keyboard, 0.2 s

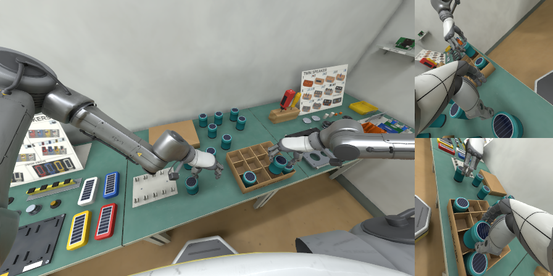R 314 509 326, 0 100 0, -89 0 45, 50, tips 13 17 134, 26 83 136, 7 83 135, -11 47 60. L -3 531 268, 1 100 1, -99 1 -13, 67, tips 12 -9 134, 26 -93 136, 7 -92 136, -11 -43 71. Base. Camera 656, 0 74 67, 100 0 0

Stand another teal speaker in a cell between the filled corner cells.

R> x15 L> a28 f3 s2 e8
